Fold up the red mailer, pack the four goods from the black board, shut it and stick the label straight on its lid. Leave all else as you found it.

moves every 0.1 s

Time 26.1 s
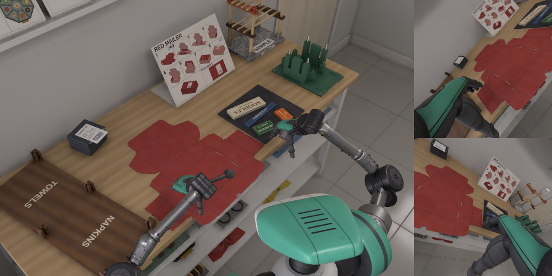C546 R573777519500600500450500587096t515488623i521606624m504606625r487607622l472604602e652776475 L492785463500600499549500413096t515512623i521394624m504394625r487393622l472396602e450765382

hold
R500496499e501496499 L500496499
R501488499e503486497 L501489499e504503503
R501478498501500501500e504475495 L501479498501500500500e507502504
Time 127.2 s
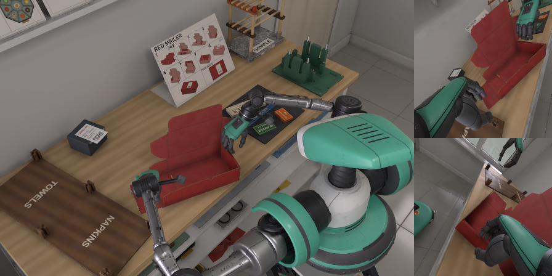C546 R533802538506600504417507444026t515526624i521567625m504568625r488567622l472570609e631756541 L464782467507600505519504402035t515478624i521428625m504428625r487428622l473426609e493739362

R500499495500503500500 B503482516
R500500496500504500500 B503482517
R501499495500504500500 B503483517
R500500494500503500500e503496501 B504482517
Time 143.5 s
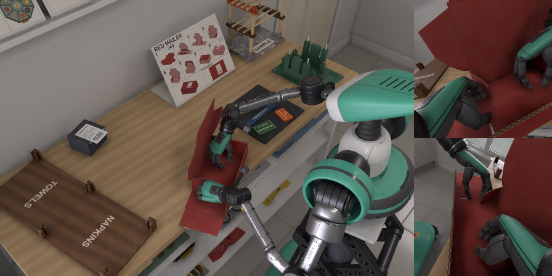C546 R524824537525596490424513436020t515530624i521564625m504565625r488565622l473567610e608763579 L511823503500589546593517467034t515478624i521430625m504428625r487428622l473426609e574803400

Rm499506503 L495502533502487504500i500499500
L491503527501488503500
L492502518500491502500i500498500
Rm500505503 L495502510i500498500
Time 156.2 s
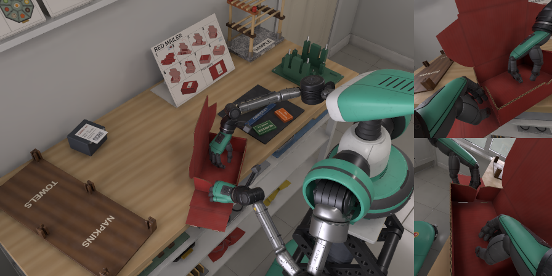C546 R523824537525596491424513436020t515530624i521564625m504565625r487565621l473567610e608763580 L520819496501590544592516465018t515470625i521437625m504437625r487437622l472435609e579801394

L495495478494515506500t500513499i500486500m500486500r500487500l500486500
L493495481491516505500t500512499i500488500m500488500r500488500l500488500
L493495480491517505500t500508500
L493496480491517505500i500497500
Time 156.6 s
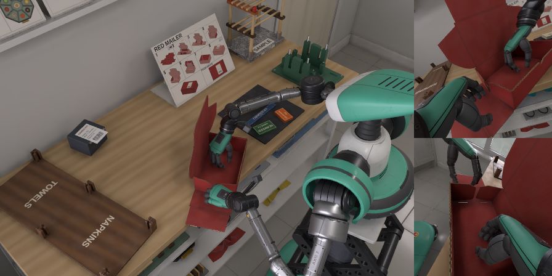C546 R523824537525596491424513436020t515530624i521564625m504565625r488565621l473567610e608763580 L518817487502594533579518442044t515482624i521424625m504424625r487424622l472421609e572787381

L493496480491516505500
L493495481490516505500
L494495481491517505500
L494495481491517504500
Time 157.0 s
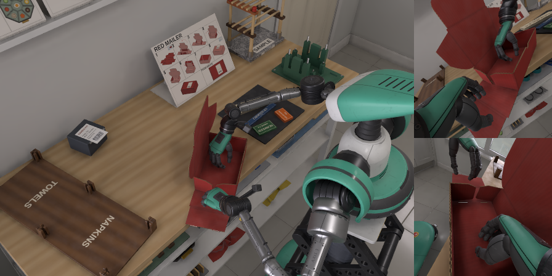C546 R523824537525596491424513436020t515530624i521564625m504565625r488565621l473567610e608763580 L516815478501598519561515422045t515483624i521423625m504423625r487423622l472421609e566771374

L495496481491516504500
Rr499511504 L495496481491516505500
L494497482492516505500
L493499485499514504500
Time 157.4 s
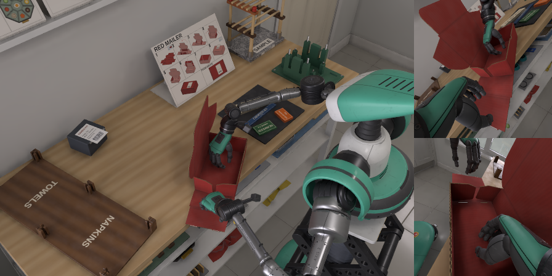C546 R523824537525596491424513436020t515530624i521564625m504565625r487565622l473567610e608763580 L514814470497600509541509409045t515483624i521423625m504423625r487423622l472421609e566765371

L492502489507512503500
L491504491512511502500
L490504492513511502500
L490503493513511503500
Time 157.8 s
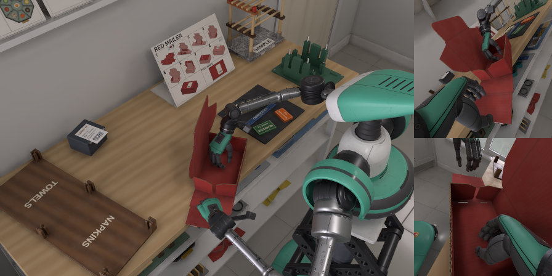C546 R523824537525597491424513436020t515530624i521564625m504564625r487565622l473567610e608763580 L511814467497596526525526407045t515483624i521423625m504423625r487423622l472421609e573770371

L491504493513511503500
L491504493514511502500
L490504493514511502500
L490504493513511502500
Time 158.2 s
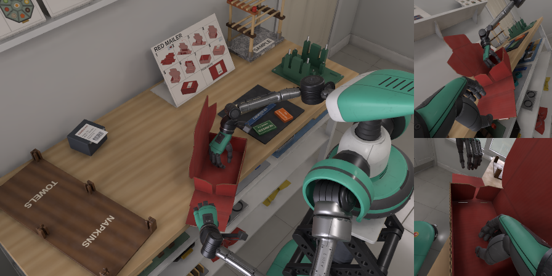C546 R523824537525597491424513436020t515530624i521564625m504564625r487565622l473567610e608763580 L508815465499589546509545411045t515483624i521423625m504423625r487423622l472421609e576780375

L491504493513511502500
L491504493513511502500
L491504494512510502500
L493503497508506501500
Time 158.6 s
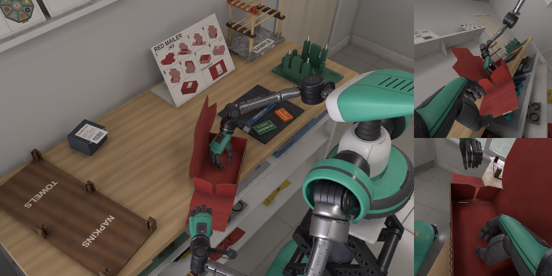C546 R523824537525597491424513436020t515530624i521564625m504564625r487565622l473567610e608763580 L504816462504579561495561421045t515483624i521423625m504423625r487423622l472421609e574787381

hold
Rr500512504 L499501501
L499500501499500500500
hold
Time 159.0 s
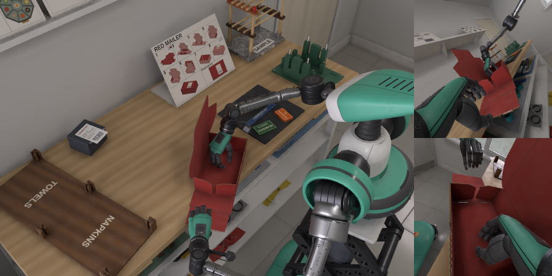C546 R523824537525597491424513436020t515530624i521564625m504565625r488565622l473567610e608763580 L504816462504579562494562422045t515483624i521423625m504423625r487423622l472421609e573788382

Rm500505502
L500512502
L501531506e501508507
L504535517e500511511
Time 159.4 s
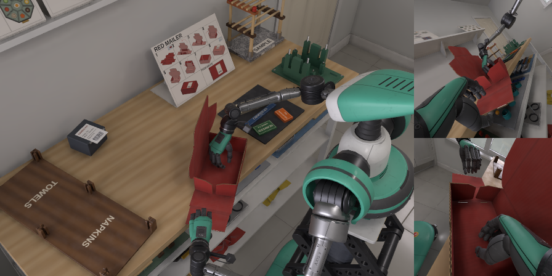C546 R523824537525597491424513436020t515530624i521564625m504565625r488565622l473567610e608763580 L505824464504579561495562421045t515483624i521423625m504423625r487423622l472421609e573790383

L508520534e498510511
Rr499512504 L508497536498500500500
L504478523496500501500
L501465513493500501500
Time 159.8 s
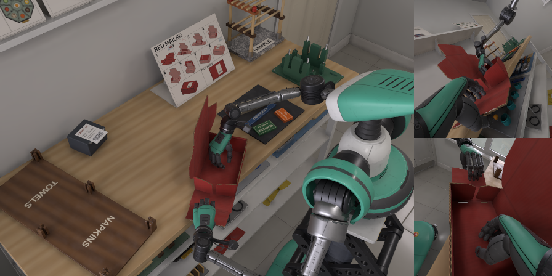C546 R523824537525597491424513436020t515530624i521564625m504564625r488565622l473567610e608762580 L508821475504581558494559419046t515484624i521423625m504423625r487423622l472421609e571791385

L501457514492500501500
L503454520493500500500e479473488
L504455526495500500500t500499500
Rr498512503 L506459532
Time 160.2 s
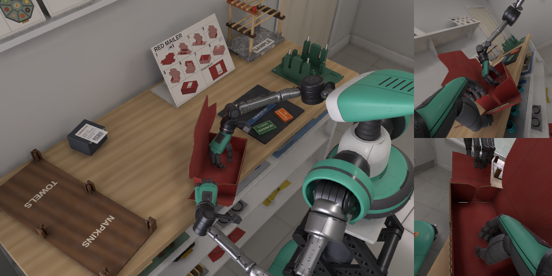C546 R523824537525597491424513436020t515530624i521564625m504564625r488565622l473567610e608763580 L510803484504587550494550414046t515485625i521423625m504423625r487423622l472421609e563780381

L507464537
L508470542
Rm500505503 L509477546t500497499
L505487528
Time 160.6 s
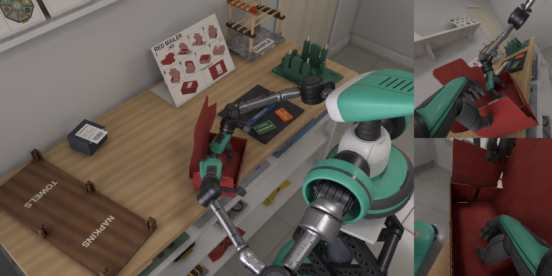C546 R523824537525596491424514436020t515530624i521564625m504564625r487565621l473567610e608763580 L514791500504587549493550413046t515484624i521423625m504423625r487423622l472421609e552775385

Rr499512504 L497500493
L491512466t500497500
L489522459
L490527464e523508490
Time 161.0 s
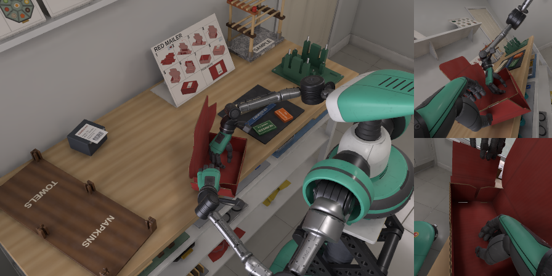C546 R523824537525596491424514436020t515530624i521564625m504564625r488565622l473567610e608763580 L511796488503586551494551414043t515482624i521423625m504423625r487423622l472421609e558776381

L491529471
L492522473501500500500t501500500
L492512468505500499500t500501500
L492503464508500499500t500502500
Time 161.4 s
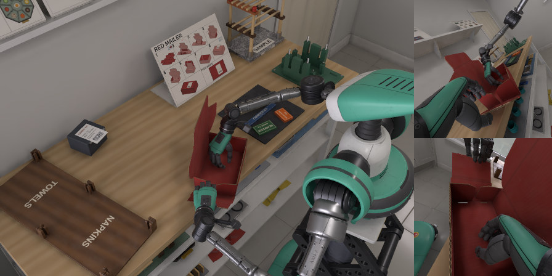C546 R523824537525596491424513436020t515530624i521564625m504564625r488565622l473567610e608762579 L508803476504583555494555417043t515482624i521423625m504423625r487423622l472421609e566781380

L492500463509500499500
L491504462511500499500
L489513458515501499500e515517507
L491524467514501498500
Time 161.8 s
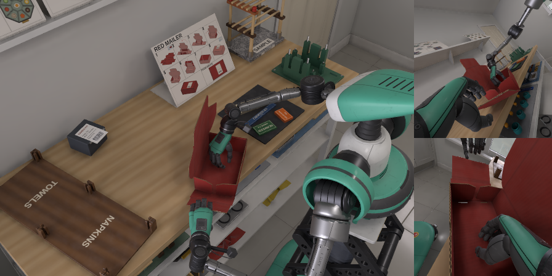C546 R523824537525596491424513436020t515530624i521564625m504564625r488565622l473567610e608762580 L505805460504572570495570428045t515483624i521423625m504423625r487423622l472421609e575788381

L496533488510501499500
L501530510505500499500
L504518524
L506500531
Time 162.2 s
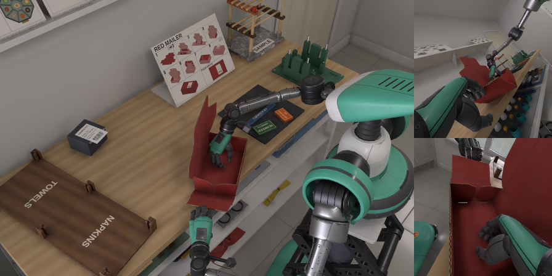C546 R523824537525596491424514436020t515530624i521564625m504564625r488564622l473567610e608763580 L505813464505566575496575434044t515483624i521423625m504425624r487423622l472421609e576794386

L507484534e498499501
L509481539m500499501e495497499
L509479541e492498501
L508480541e491500504
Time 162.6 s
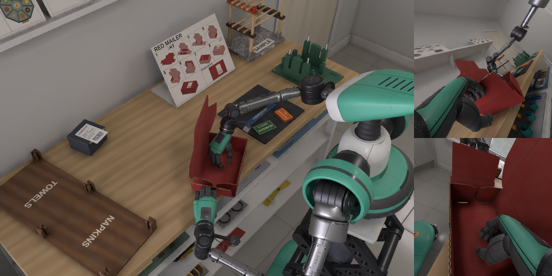C546 R523824537525596491424513436020t515530624i521564625m504564625r488564622l473567610e608763580 L510805479506567574495574433044t515483624i521423625m504424625r487423622l472421609e574794387

Rm499506502 L508484540e490501506
L508491539e490503508
L508497537e490505510
Rr499513504 L507504536499500500500e490504511
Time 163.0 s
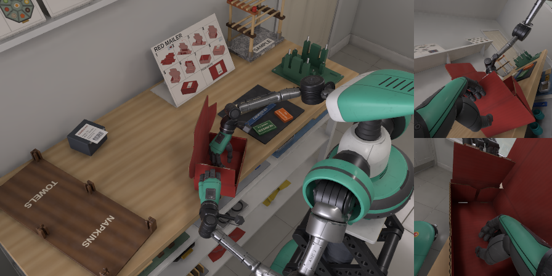C546 R523824537525596491424514436020t515529624i521564625m504564625r487564622l473567610e608763580 L513802495506567574495574433044t515483624i521424625m504423625r487423622l472421609e570795390

L506512535496500501500e487503511
Rm500506502 L504514529491500501500e482495505
L501511518486500501500
L499505509482500501500i500497501
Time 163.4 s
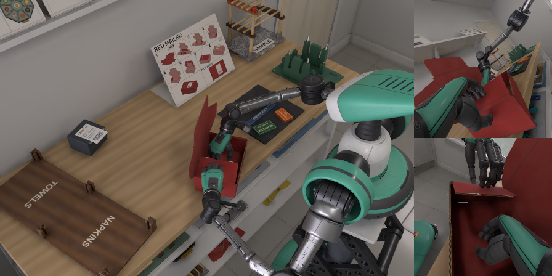C546 R523824537525597491424514436020t515529624i521564625m504564625r487565622l473567610e608763580 L515806504505578563494563423044t515483624i521424625m504423625r487423622l472421609e562792392

Rr499513503 L499504506481500501500
L499504507481500501500
L499506507481500501500
Rr499513504 L499507507481500501500i500501500
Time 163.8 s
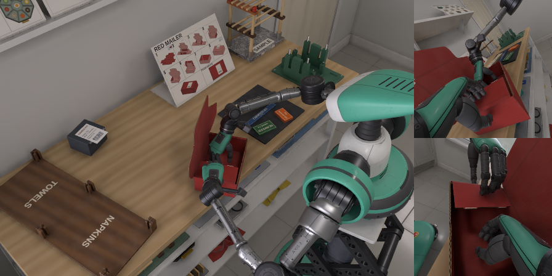C546 R524824537525596491424514436020t515529624i521564625m504564625r487565621l473567610e608763580 L516809506503592539493539408045t515483624i521422626m504424625r487423622l472421609e551783392

Rm500506503 L499507507481500501500
L499509507481499501500m500499501
L499511506482499501500
L499514506483500501500
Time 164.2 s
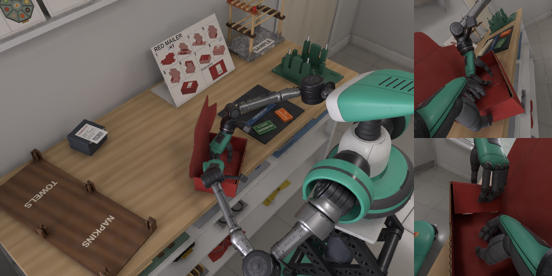C546 R524824537525596491424514436020t515529624i521564625m504565625r488565621l473567610e608763580 L516813507501599514493514401045t515483624i521423626m504423625r487423622l472421609e543781400

L499517505484500501500
L500519504488500501500
L499519503
L499515501
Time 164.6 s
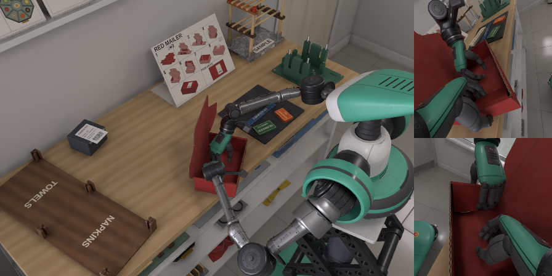C546 R524824537525596491424514436020t515529624i521564625m504565625r488565621l473567610e608763580 L516820508499600500493500400047t515484624i521423626m504422626r487423622l472421609e540782406

hold
Lm500502500
Lt500498501r501500500
Lm500502499
L499503499500502499500t501500500i500507499m500501499l500505500
L499505497500504499500i500513500l500511500
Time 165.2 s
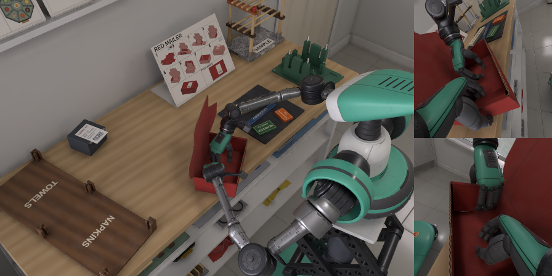C546 R524824537525596491424514436020t515529624i521564625m504564625r488565621l473567610e608763580 L516821508500600501492501400046t515484625i521424626m504422625r488422622l472422609e541783406

L500507495499506500500i500513500l500511500
L500507494499507500500t500492499i500502499m500501500r499501500l500501500
Rm499506503 L500506493500508500500t500491499m500501500
L498504493500509499500t500490499i500500499m500504500l500498500
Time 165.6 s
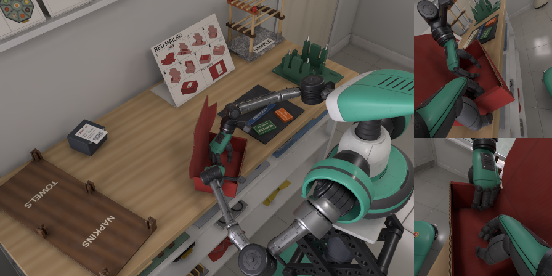C546 R524824537525596491424514436020t515529624i521564625m504564625r488565621l473567610e608763580 L516823505499600500482500402037t515479624i521429625m504424625r487423622l472429610e541783405

L498502494502507499500t500493499r500502500
L498501496505504498500t500494499i500506499m500503500l500502500
L498501497508501498500t500494499i500508499m500503500l501503500
L498500497509500498500t500494499i500509498m500504499r500502499
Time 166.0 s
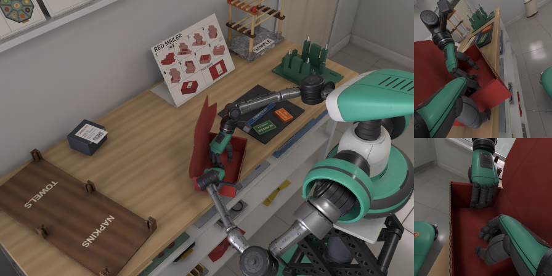C546 R524824537525596491424513436020t515529624i521564625m504564625r487565621l473567610e608763580 L516823504502600507476507403029t516471623i521427626m504426625r487425622l472430609e542783403

L498500497509500498500t500494499i500510498m500505499r500502499l500502500
L497499498508500498500t501493499i500510498l500502500
Rm500506503 L497499498506500498500t501492498i500511498m500504499
Lt501491498i499511498m500505499r500501500l500503500
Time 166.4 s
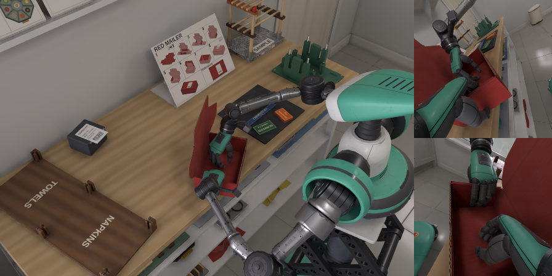C546 R524824537525596491424513436020t515529624i521564625m504564625r487565621l473567610e608763580 L516823504505598518476519405024t516468623i521430625m504429625r487427621l472432610e545783400

L498501500498501501500t501490497i499512497l500502499
L498502500492504502500t501489497i499513497m501506499
Rr499513504 L498503500489507503500t501487496i500514497r500501500l501502499
L498505500487508504500t501486496i500515497
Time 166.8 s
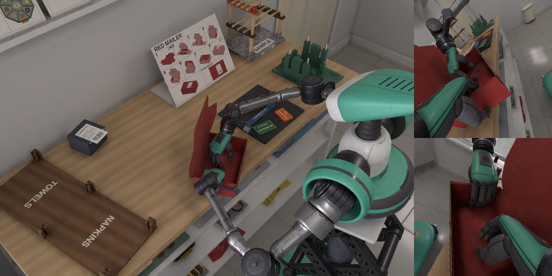C546 R524824537525596491424513436020t515529624i521564625m504565625r488565622l473567610e608763580 L516823504503599510470510405023t516467623i521430626m504430625r487428621l473433609e542783403

L499506500489507503500t500485495i500516496m500506499r500502500
Lt500484494
Lt499482493i500517496r500502500
Lt499481493r500502500
Lt499480492i500517495
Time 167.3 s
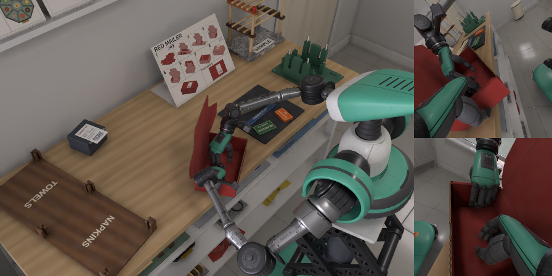C546 R524824537525596491424513436020t515529624i521564625m504565625r488565622l473567610e608763580 L516823504500600502464502407022t517468623i521430625m504431625r487430621l473434609e540782407

Rm499505502 L499504497500500499500
L500499496505501497500t499478491i500519495m500505499r500502500
L500496495511501495500
L499495495514501495500t500477490i500520494m501507498r500502500
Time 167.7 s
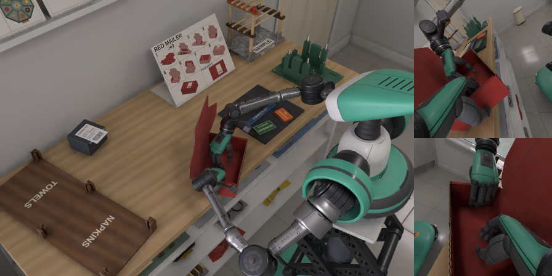C546 R524824537525596491424513436020t515529624i521564625m504564625r488564621l473567610e608763580 L516823503504599511464511407021t517466623i521430626m504431625r487432621l473434609e542783404

Rr498513504 L499494497512500496500t500475489i499523493m501509497r500503500
Rm500506503 Lt500475489i499522493m501508498
Lr500503500
Rr498514504 Lt502475488r500503500
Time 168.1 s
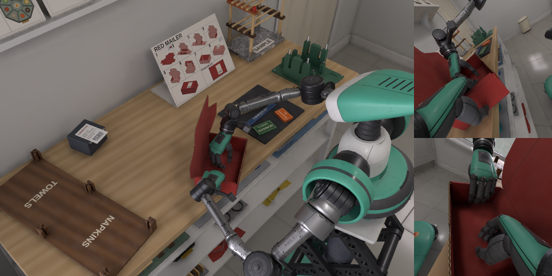C546 R524824537525596491424514436020t515529624i521564625m504564625r487564622l473567610e608763580 L516822502508598521465522409005t516461621i520442624m505439623r487435621l473434609e545784401

Lt502476489i500512496m500505499
Li500513496r500503500
Lt502476488
Rr498515504 L499497503t502474488i499515495m500504499r500503499
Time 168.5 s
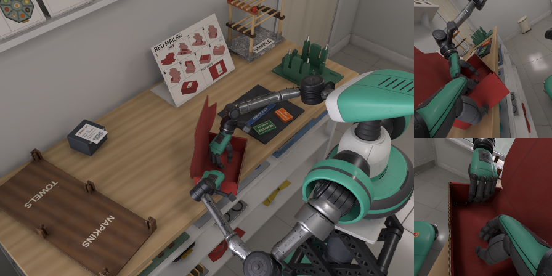C546 R523824537525596491424514436020t515529624i521564625m504564625r487564622l473567610e608762580 L516822502508598521465522409004t516461622i521441625m505442623r487439621l473434609e544784401

Li499516494m500505498
Rm500507502 L500498503498500500500r500502500
L500500503494500502500t501473487
L501502504491499503500
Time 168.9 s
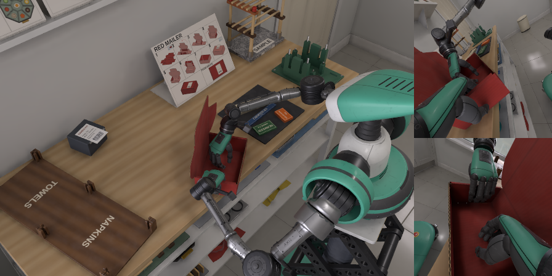C546 R524824537525596491424514436020t515529624i521564625m504564625r487564622l473567610e608762580 L516822502506598517465518408004t516460622i522441625m504442623r487441621l473434609e544783402

L502504504490499504500r500502500
Rr498515504 L502506503489499504500
L503508503489499503500
L503509503491500502500r500502500
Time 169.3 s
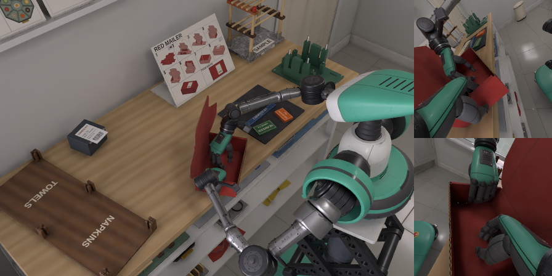C546 R524824537525596491424514436020t515529624i521564625m504565625r487565622l473567610e608762580 L517822502500600503466503406003t515461622i522442625m504442623r487443621l473434609e541782405

Rr499515504
hold
Lt503473486m500504499r501502499
hold
R504509502500498498500t500497500i500503500m500509502r498519503l499503500
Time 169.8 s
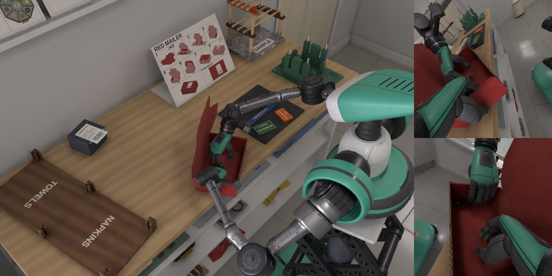C546 R524824537525597491424514436020t515529624i521564625m504565625r488565622l473567610e608763580 L517822502499600500466499406004t515461622i522442625m504443623r488444620l473434609e540782406

R504500506501495501500m500510502
R503491510501493505500r499519502
R500484512501492507500m500504501r499514501e508492509
R500473510502494509500m500496499r501496499e510486512 L499507505499502500500
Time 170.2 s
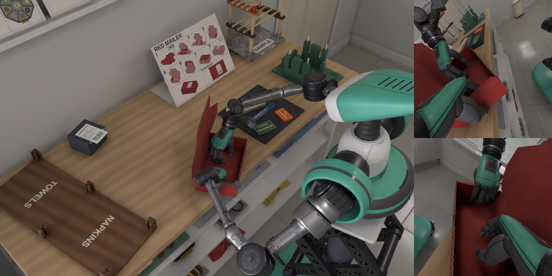C546 R524819541516599496429509430029t515527624i521567625m504574627r486584624l472570610e611761583 L517822503499600500466499406003t516461622i522442625m504443623r488444620l473434609e540782406

R501461505502497509500m500494498r501487498 L494504512499507500500
R501454502502499510500m500494498r501485498 L488502521499512500500
R501452501502500510500 L483503528499515500500
R503462505502498508500 L481503532499516500500
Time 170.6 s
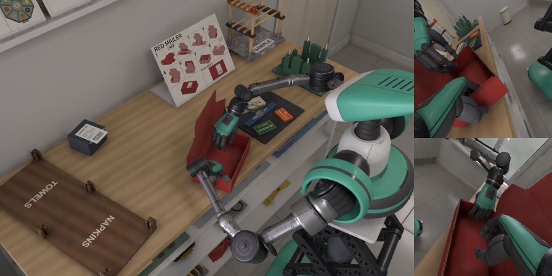C546 R525800542501600500430501429026t515526624i521567625m504568625r487569622l472570610e617754589 L511822512500600499450499413004t516461622i522442625m504442623r488444620l473434609e536783418

R506482514501495503500 L481503533499516501500
R509498522501494499500 L483503532499515501500
R509503526501493499500e508499505 L485503529499514501500
R509503526501493499500e508498505 L490503521500510500500
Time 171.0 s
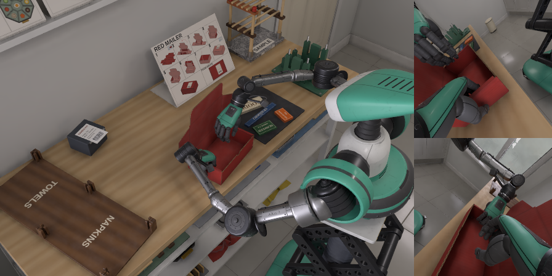C546 R528798551500600502437502423026t515526624i521567625m504568625r487568622l472570610e621753591 L505822524499600499433499426004t516461622i522442625m504442623r488444620l473434609e532780439

R509502525501493499500 L495504510
R509501524501493499500 L499505502500501501500t501486495i499508498m500503499r500501500
R509501524501493498500 L500505499t499500500i500500501m500501500r500501500
R509503524501493498500 Lt500501500i500499500m500499500r500499500l500499500
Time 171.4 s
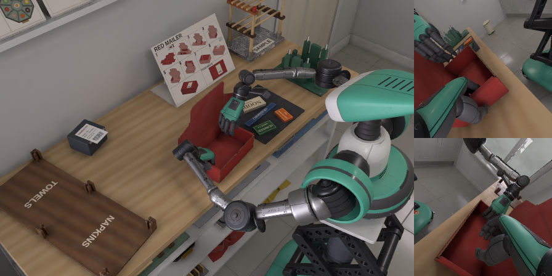C546 R532799561502600503445504417026t515526624i521567625m504568625r487568622l472570610e624753593 L504822526499600500431499427006t516462623i522440626m504442624r488443621l473434609e532779443

R508503525501493499500 Lt500501500i500499500m500498500r500498500l500498500
R509502525501493499500 L500495499t500502500i500498499m500497500r500497500l500497500
R509501524502493499500 L501478498t500502500i500497500m500497500r500497500l500496500
R510501524502493499500 L503464499t500509501i500493500m500493501r500492500l500494500
